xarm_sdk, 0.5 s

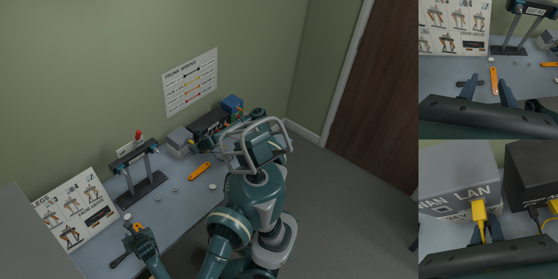R 512 -315 49, 64 -21 -74, -30 -95 0, 13. L 394 364 242, 66 -41 -64, -54 -84 -1, 45. Base. Camera -195 834 1443, 33 -63 -70, -89 -46 -1
right.set_servo_cartesian([512.0, -314.6, 49.5, 179.7, -42.6, -17.5])
right.set_gripper_position(97)
left.set_servo_cartesian([394.3, 363.9, 242.5, -178.7, -50.6, -33.4])
left.set_gripper_position(345)
base.move(0.0, 0.0, 0.0)

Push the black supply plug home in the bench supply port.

right.set_servo_cartesian([505.0, -311.9, 54.5, 179.7, -42.5, -17.5])
right.set_gripper_position(215)
left.set_servo_cartesian([394.1, 364.0, 242.5, -178.7, -50.6, -33.4])
base.move(-0.2, 0.1, 0.0)
